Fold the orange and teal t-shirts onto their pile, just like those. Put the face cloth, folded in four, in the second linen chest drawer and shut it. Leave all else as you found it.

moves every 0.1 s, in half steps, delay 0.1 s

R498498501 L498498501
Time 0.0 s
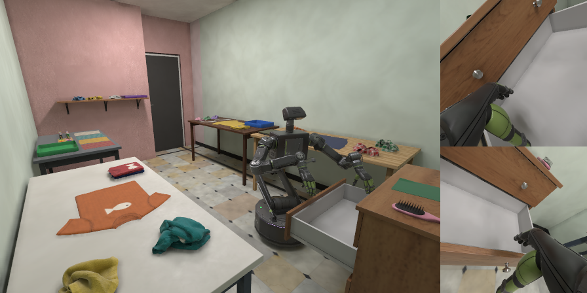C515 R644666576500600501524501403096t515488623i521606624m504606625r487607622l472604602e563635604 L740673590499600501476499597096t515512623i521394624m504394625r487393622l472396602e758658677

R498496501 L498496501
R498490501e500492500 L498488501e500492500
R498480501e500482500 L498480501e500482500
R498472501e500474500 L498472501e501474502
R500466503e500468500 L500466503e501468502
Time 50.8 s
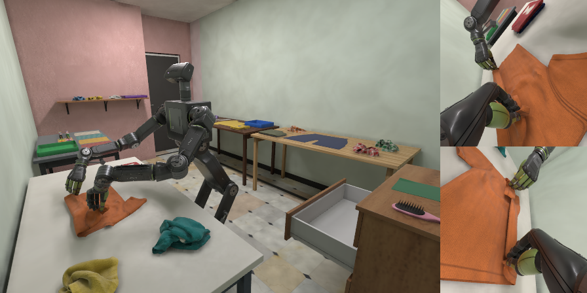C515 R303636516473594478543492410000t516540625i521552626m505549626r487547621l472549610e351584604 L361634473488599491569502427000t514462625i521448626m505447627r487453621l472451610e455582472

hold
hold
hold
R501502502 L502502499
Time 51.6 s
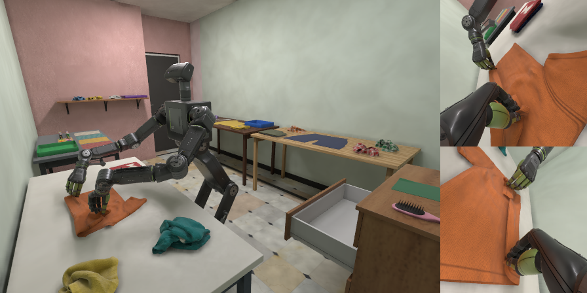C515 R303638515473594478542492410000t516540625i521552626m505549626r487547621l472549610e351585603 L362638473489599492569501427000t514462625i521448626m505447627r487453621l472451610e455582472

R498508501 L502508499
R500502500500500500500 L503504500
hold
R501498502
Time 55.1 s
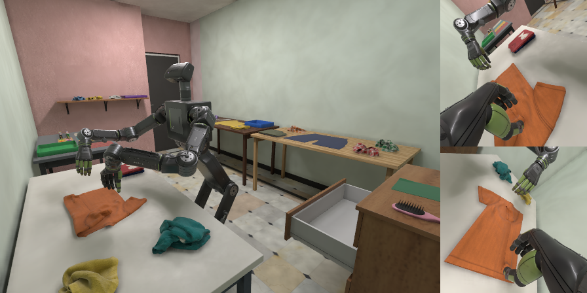C515 R314611532488599490554499416036t515521624i521573625m504573625r488573622l472575609e344576616 L380611481499600499565500424036t515479624i521428625m504427625r488427622l472425609e466575464

R508494507
hold
hold
hold
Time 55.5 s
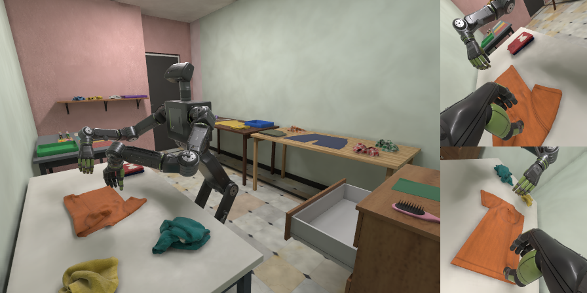C515 R316610533489599492555499416036t515521624i521573625m504573625r488573622l472575609e344576618 L381610482500600500565500424036t515479624i521428625m504427625r488427622l472425609e468575463

hold
Lt500501500i500498500m500501500
Lt500507502i499490502m500509496r500505498l500501500
Lt500519502i497479502m501522479r501522485l503515496
Lt500527499i495474499m502527461r502532464l506532480
Lt500525497i495478496m502517457r502525456l506532463
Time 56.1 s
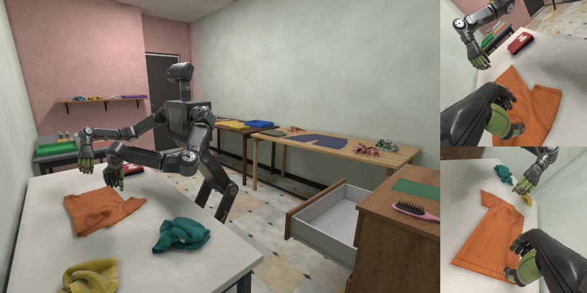C515 R316610533489599492555499416036t515521624i521573625m504573625r488573622l472575609e344576618 L381610482500600500565500424045t515488626i520416628m505439618r488437617l473430609e468575463

Lm501506473r501509464l502518460
Lm500502491r501500481l501504472
Lm500500497l500500490
Lr500499497l501500498
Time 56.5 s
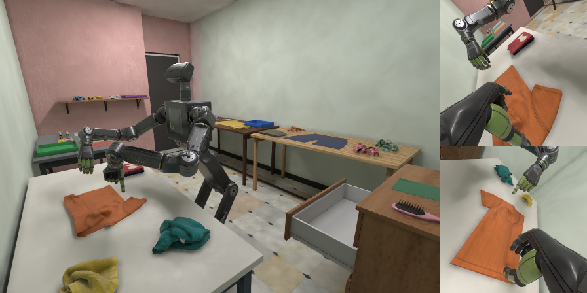C515 R316610533489599492555499416036t515521624i521573625m504573625r488573622l472575609e344576618 L381610482500600500565500424071t515512623i515394624m506457576r490460569l478462564e468575463

Rt500499500i500501500m500499500 Lr500500498l500500498
Rt500492502i499510502m500491496r500495498l500498500
Rt500480502i497522502m501479480r500481486l503485496 Ll500500498
Rt500473499i495528498m502473461r502470467l506467480
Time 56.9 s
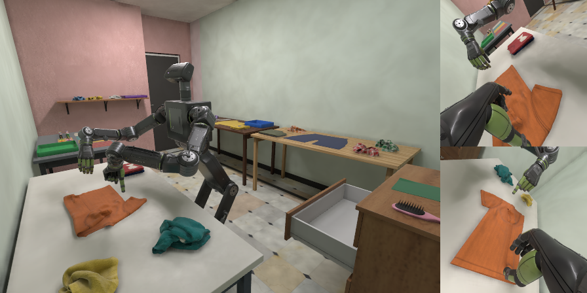C515 R316610533489599491555499416038t515519625i521576626m504570624r488572621l472575609e344576618 L381610482500600500565500424072t515512623i515394624m506456575r490460566l479461561e468575463

Rt500476497i495521496m502482457r502474454l506467462
Rt500485497m501494473r502489462l502481461
Rm500499491l502497473
Rm500500497l501501491
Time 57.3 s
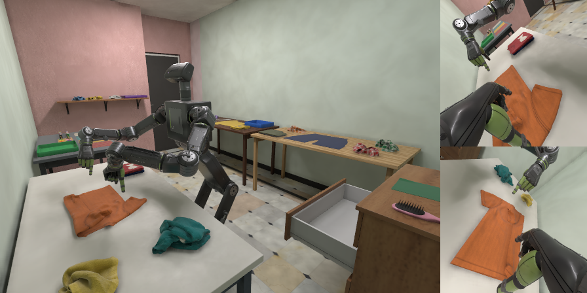C515 R316610533489599491555499416069t515490624i515605624m506543577r490539574l478537572e344576618 L381610482500600500565500424072t515512623i515394624m506456575r490460566l479461560e468575463

Rr500500498l501500498
R505502504t500516502i500489502l500501497 L506502508498502501500t500483502i500511502
R513508511498498504500r500500499l500501497 L511508519496502505500
R519514516496498508500t500513501i500487501 L517514530494500509500i500513501
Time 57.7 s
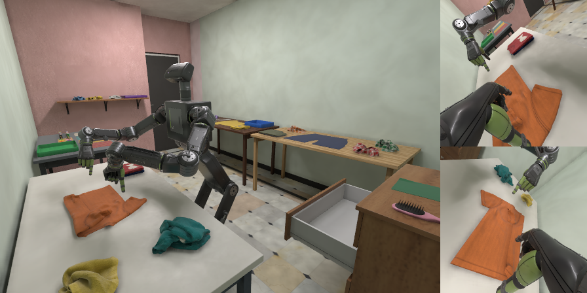C515 R316611533489599492555499416066t515492624i515602625m506543575r490540567l479538562e344576618 L381610483500600499564500423066t515508624i515397625m506456575r490460566l479461560e468575463

R521516519494498509500t500508499i500489499 L519518533491500511500t500491500i500511500
R523518521494498509500t500509499i500490499 L520520535491502511500t500491500i500510500
R523520521493496508500t500511500i500489500 L522522536489502513500t500489500i500510500
R523522521493496510500t500512500i500487500 L522524536489500513500t500491500i500511500
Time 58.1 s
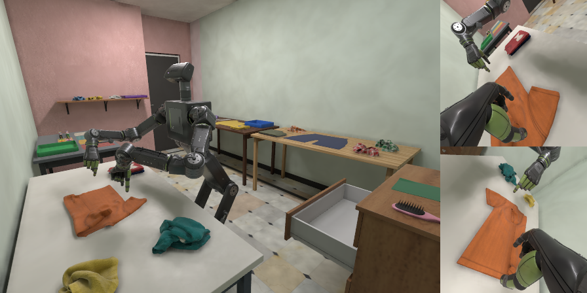C515 R320614537483598488556499417041t515508624i515585625m506543575r490540566l478539560e346579626 L385614489492599494564500423041t515491625i515414626m506456575r490460566l479461560e475578464

R523524521493496510500t500510500i500488500 L522524536489500513500t500492500i500511500e534510505
R523526521493496510500t500508500i500495500 L522524536488502514500t500492499i500505499
R523526521493496510500t500502500i500496500 L520526535487502517500t500498499i500506499
R523526518492496513500t500503500 L519528533489502515500t500497500i500504500
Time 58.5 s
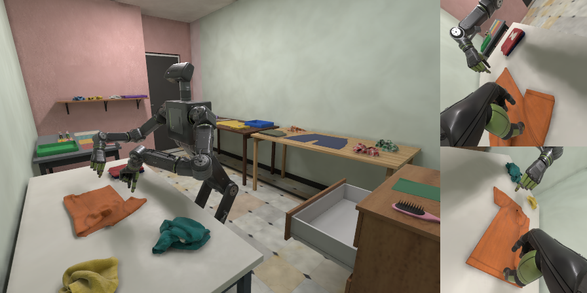C515 R324620541476595482558499419022t515521625i515573625m506543574r490540566l478539560e350583634 L389620497482597485563500422024t515480625i515426626m506456574r490460566l479461560e482581466

R520528517492498513500t500503499i500495499r500500499 L520528530489502515500t500497500i500504500
R518528514491496511500t501513497i501487497m500500497r500500497l500500498 L517526527487502517500t501484497i502515497m500500497r500500498l500499498
R515526514491496511500t500504499i500496499m500500499r500500499l501500500 L515528524486500515500t500494499i500506499m500500499r499500500l500499499
R514526512493496510500t501509498i501492498m500500498r500500498l501500498 L513526518488500514500t499503501i499497501m500500501r500500501
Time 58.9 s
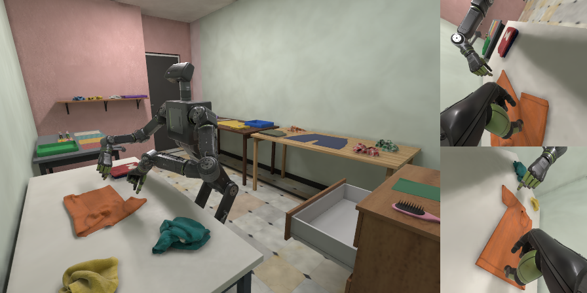C515 R328626544468592475561499420013t515527624i516566624m506543573r490540565l478539559e355585642 L392626503471593477562500422014t515474624i516433625m506456574r490460565l479461559e490585469

R513526511493498510500t499493502i499507502m500500502r500500502l500500501 L511526515489502513500l500500501
R510526507494498509500l500500501 L508526511491502511500t500505501
R510524507496500508500 L507524510494500509500
R509522506495500506500 L508522507495500506500
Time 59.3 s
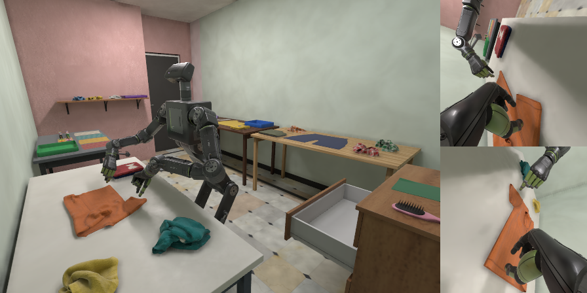C515 R330632546462587470562500422014t515526624i515568625m506543574r490540566l479539559e359587647 L394632506462587470561500421017t515476625i515431626m506456574r490460566l478461559e495588473

R508522504495500506500 L508522507495500506500
R506520505495500506500 L505520506495500506500
R506518505496500505500 L504518505496500505500
R504516502496500505500 L505516504496500505500
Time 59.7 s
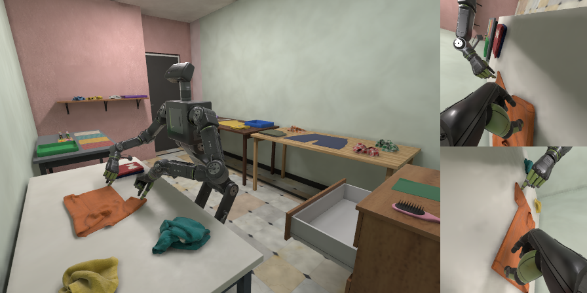C515 R332637547458584467562500422018t515523625i515570625m506543574r490540566l479539560e362588650 L395637507458584467562500421017t515476625i515431626m506456574r490460566l478461560e498591476

R503516500496500505500 L504514502496500505500
R504510502498500504500 L503510500
L501504502498500501500
L501500502
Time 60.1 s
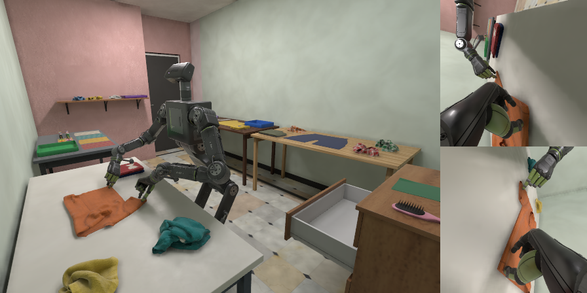C515 R332640547455582465562500421018t514523625i515570625m506543574r490540566l479539560e364590651 L395640508455582465562500421017t515476625i515431626m506456574r490460566l478461560e499592478

hold
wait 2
R501500502 L503498500
R501504502 L502504499
R503510500 L502510499
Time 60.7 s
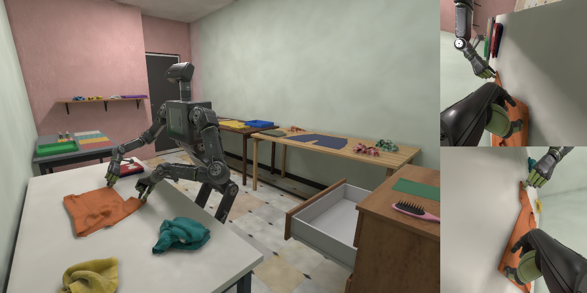C515 R332640548455582465562500421018t514523625i515570625m506543574r490540566l479539560e364590651 L395640508455582464562499421017t515476625i515431626m506456574r490460566l478461560e499592478

R504514499 L502514499
R503514500 L502514499
R503510500 L502510499
L502508499
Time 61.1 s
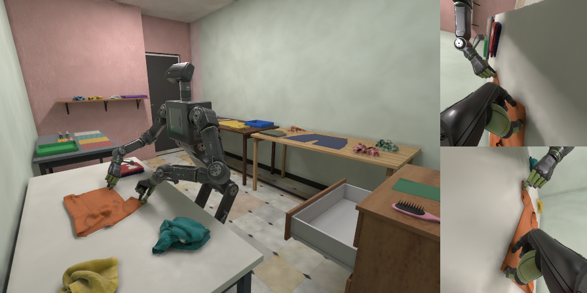C515 R332643547455582465562500421018t514523625i515569625m506543574r490540566l479539560e364591650 L395643507455582465562500421017t515476625i515431626m506456574r490460566l478461560e499593478

Li500499500
Rt502501499 L502506499
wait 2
Rt502500500i501501500 Li501498500
Ri501502500
hold
Ri500501500 Lt502500500
Rt501505500i501495500m500500499r500500499l500500499
Rt501510498i501490498m500500497r500500497l500500497
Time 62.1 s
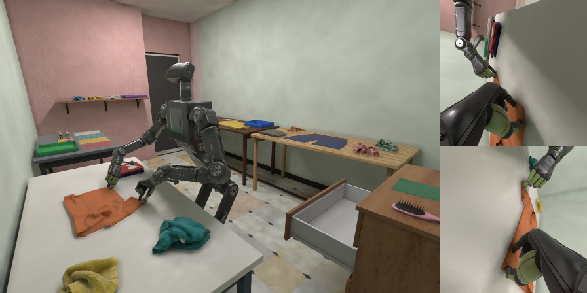C515 R332643547455582464562500421017t515524624i515569625m506543574r490540566l479539560e364591650 L395643507455582464562500421018t514476624i515431625m506456575r490460566l478461560e500593478

Rt502517496i503483496l501500497 Lt501495500i500502501
Rt503527490i504473489m500500497r500500497 Li500503501
R502504499t504529487i505471486m500500497r500500497l501501497 L501506502t501495500i500504500
Rt504524488i505476488m500500497r500500497 L498506501t501495500i501506500
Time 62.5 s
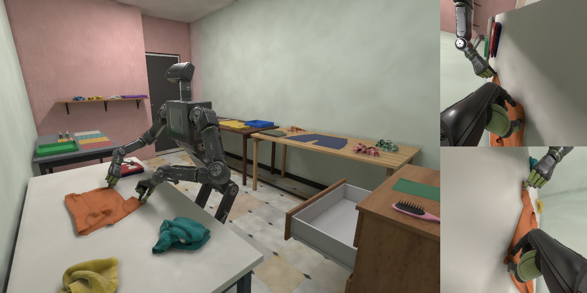C515 R332643547455582464562500421000t516539620i517555621m506543571r490540563l479539557e364591650 L395643507454582465562500421014t514473624i515432626m506456574r490460566l478461560e500593478

R503504498m500500497r500500497l500500498 L498506501i501507500
Rt503525488i505475487m500500497r500500497l500500498 L500506500t501496500
R503504498t504527487i506474486m500500497l500500498 L502506499t501495500i501507500
R505506496t504528486i506473485m500500497r500501498l500501498 L502506499i501508500
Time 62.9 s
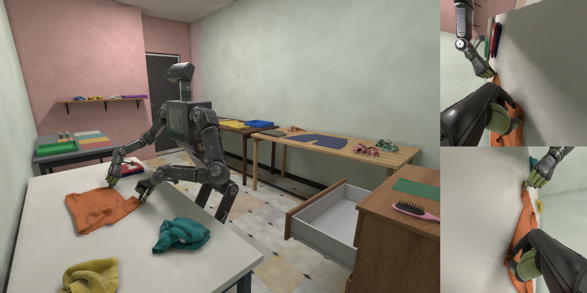C515 R332643547455582464562500421000t516540621i517554622m506543567r490540559l479540554e364591650 L394643508454582465561500421007t515469624i515436626m506456574r490460566l478461560e499593479

R505506496i506472485 L502506499t500495500i501508499
R505504496t504529485i506472484m500501498r500501498l500501499 L502508499t500495500i502510499
Ri506471484r499501499l500501499 L502508499t500495500i501509499
Rt504530485m500501499r499501499 Lt500495500i501509498
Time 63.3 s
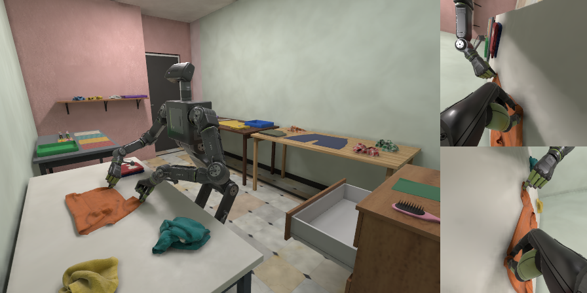C515 R333643546455582464562500421000t516539621i517554623m506544564r490541557l479541552e364591649 L394643509454582465561500421000t515463625i516442627m506456574r490460566l478461560e499594479

Rm500501499r499501499 Lt500494500i501509498
Rt504531484i506471483r500502499 L503506498t500492499i501504499
Rt504532484i506470483 Lt500494499i501505499
Lt502482493i504520493m500500498r500500498l501500499
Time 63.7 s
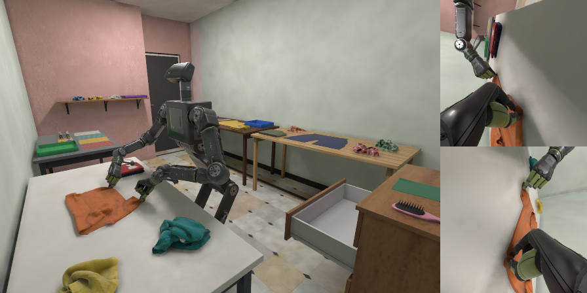C515 R333643546455582464562500421000t516539622i517554623m506545563r490542556l478541551e364591649 L394643509454582465561500421000t515461626i516445626m506456574r490460566l478461560e498594479

Ri506470482 Lt504468484i507533483m500500497r500500497l501500497
R503506500t504533483i506469481 Lt506459476i510543474m500500497
Lm500500497r500500497l501500497
L503504498m500500497r500500497
R502502499 L502494496500500497500i509542474m500500497r500500497l500500498
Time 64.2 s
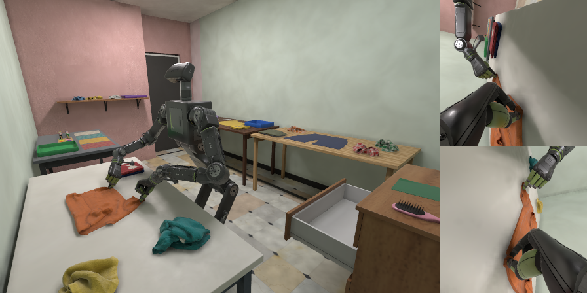C515 R333643546455582464562500421000t516540623i517554624m506545563r490543556l478541551e364591649 L394643509455582465561500421000t515460625i516445626m506456570r490460562l479461556e498594479

R502496499503500498500 L501482494502500496500m500500497r500500497l500500498
R502490499504500495500i506468481 L498470494504500495500m500500497r500500497l500500498
R499486498504500495500 L496464495504500495500m500500497l500499498
R498482497504500495500t504533482 L495460494504500495500m500500497r499499498l500499498
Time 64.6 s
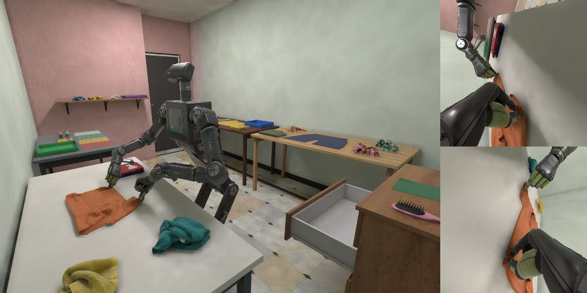C515 R333642546457584466562500421000t516540623i517554624m506545563r490543556l478541551e364591649 L393639508457584466561500421000t515460625i516445626m506456566r491460559l479460553e497592477

R498480497504500495500 L493458490504498495500m500500497
R498482497505500494500 L489458488505498494500m500499498l500499499
R495482496506500495500 L488460487505500494500r500499499l500499499
R494482495505500494500 L485460486506500495500m500499499
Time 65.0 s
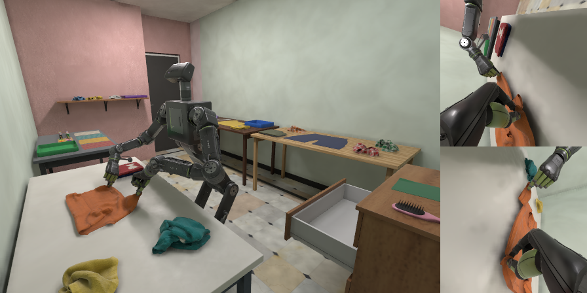C515 R332639545461586469562500421000t516540623i517554624m506545563r490543556l478541551e361590647 L391631505461587469562499422000t515460625i516445626m506456563r490459557l478459552e493589473

R492482493505500494500 L484462485505500494500r500498499
R494482492505500494500 L483464483505500494500
R493484490507500492500 L480466480507500492500
R490486490506500491500 L475470476507500492500
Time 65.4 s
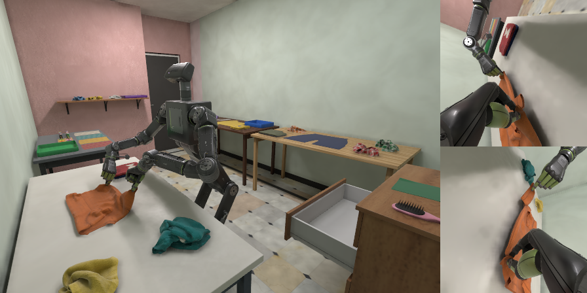C515 R331635544465589473562500422000t516540623i517554624m506545563r490543556l478541551e359589644 L387623502465590472562500422000t515460625i516445626m506455562r490458556l478459551e488586469

R489486488506500491500 L473472473506500491500
R487486489507500492500 L473474473506500491500
R486486488505500494500 L470474472507500492500
R488488487505500494500 L470478472505500494500
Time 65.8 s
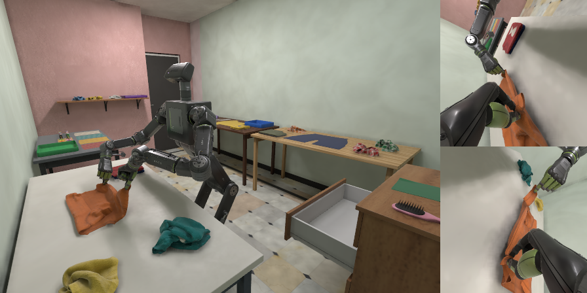C515 R328633541471593477562500422000t516540623i517554624m506545563r490543556l478541551e355588638 L381618496471593477562499421000t515460625i516445626m506455562r490458556l478459551e480582467

R489490488505500494500 L471480474505500494500
R489490491505500494500 L473484477504500495500
R491492491504500495500 L477486479504500495500
R495494494 L486492488
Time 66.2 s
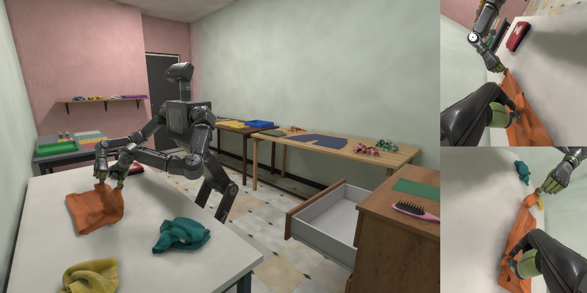C515 R325631539475595481562500422000t516540623i517554624m506545563r490543556l478541551e353587632 L375614491476595480562500421000t515460625i516445626m506455562r490458556l478459551e472580465

hold
L504498502
hold
hold
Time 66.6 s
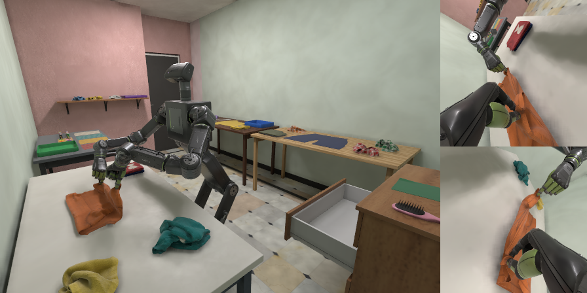C515 R325631538476595481562500422000t516540623i517554624m506545563r490543556l478541551e352586631 L374614490477595481562499421000t515460625i516445626m506455562r490458556l478459551e470579465

R501498502
hold
L500498500
R499496498502500499500 L494498495
R496498495502500496500 L486498488502498499500
R494498495504502495500 L481498481503498498500
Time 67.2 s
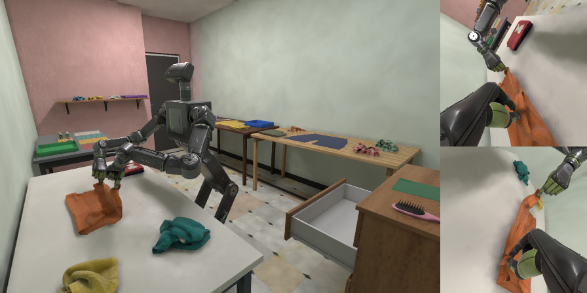C515 R324631538477595482562500422000t516540623i517554624m506545563r490543556l478541551e352586630 L373614489477595481562500422000t515460625i516445626m506455562r490458556l478459551e470579465

R494498495504502495500 L477498479
R492498493504502495500 L476500481503498498500
R491498491504502495500 L476502478
R491500491504502495500 L476502478503498498500
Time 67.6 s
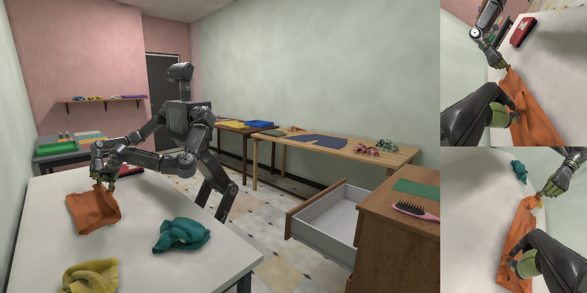C515 R322631537480597485561500421000t516540623i517554624m506545563r490543556l478541551e351586627 L367614484479596483563500423000t515460625i516445626m506455562r490458556l478459551e465578466

R491500491505502494500 L473504477503498498500
R491500491505502494500 L472506476503496498500
R490500493505502494500 L472506476503496498500
R490500493505502494500 L473508477503498498500
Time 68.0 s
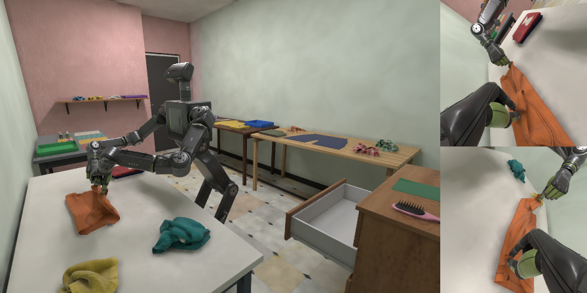C515 R320632535485598488560500420000t516540623i517554624m506545563r490543556l478541551e350585622 L361616479481597485565501424000t515460625i516445626m506455562r490458556l478459551e459577467

R491500491504502492500 L475508476503498498500
R491502491504502495500 L476510478503496498500
R492504493504502495500 L477514479502496499500
R492504493504504495500 L477518479502496499500
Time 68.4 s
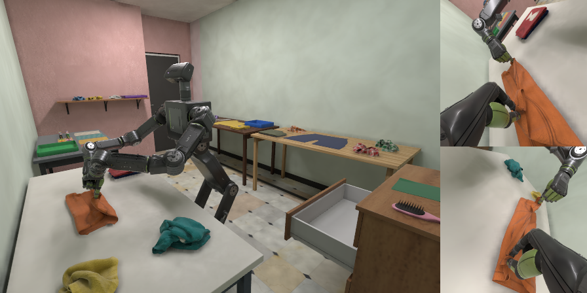C515 R318633533490599492559500419000t516540623i517554624m506545563r490543556l478541551e348583616 L355619474484598487567501425000t515460625i516445626m506455562r490458556l478459551e452576469

R492504493502504496500 L480520480502496499500
R494506492503502498500 L481524481501494502500
R495508494503502498500 L483528483501494502500
R495508494502502496500 L484530485
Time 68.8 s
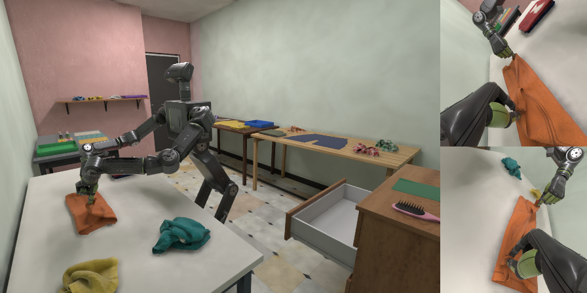C515 R316635531493600495557500418000t516540623i517554624m506545563r490543556l478541551e348582612 L351624470485598488569502428000t515460625i516445626m506455562r490458556l478459551e446576472

R494508495502502496500 L485530486500496500500
R495508496503502498500 L488530487502496499500
R496508495503502498500 L490528490
R496506495502502496500 L491524491500498500500
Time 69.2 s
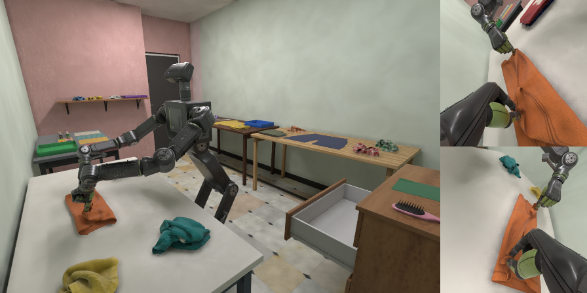C515 R314637530495600497556500417000t516540623i517554624m506545563r490543556l478541551e348581607 L347631466486598489571502430000t515460625i516445626m506455562r490458556l478459551e440575476

R498506497 L492524493500496500500
L496514495
R501500502 L500504500
hold
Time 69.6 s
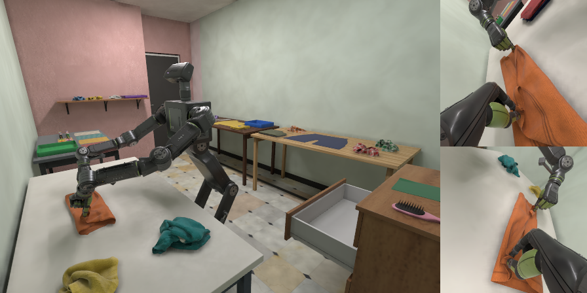C515 R314639529497600497555499417000t516540623i517554624m506545563r490543556l478541551e348581604 L345636465486598489572502431000t515460625i516445626m506455562r490458556l478459551e435575479

hold
hold
R504496502502502499500 L508490504
R505494504 L514482509502500499500
R508492504 L518478511
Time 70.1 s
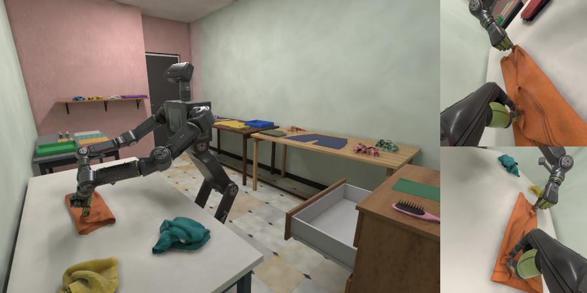C515 R314639529497600498555500416000t516540623i517554624m506545563r490543556l478541551e348581604 L346635465486598489572502431000t515460625i516445626m506455562r490458556l478459551e436575479

R509492506 L521478515502502499500
R509492506502500499500 L522480516502502496500
R509494506 L520478517
R509494506 L520478517500502497500
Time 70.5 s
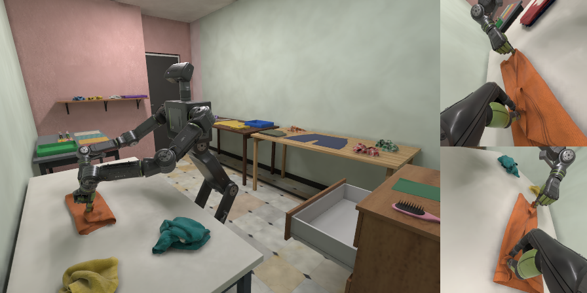C515 R315638530498600499554500416000t516540623i517554624m506545563r490543556l478541551e348581606 L349631468488599490572502430000t515460625i516445626m506455562r490458556l478459551e441577476

R510494507502500499500 L522478516503502498500
R511492509 L524480519503502498500
R511494509500500497500 L524482519503502498500
R513496511500500497500 L525486521502502496500
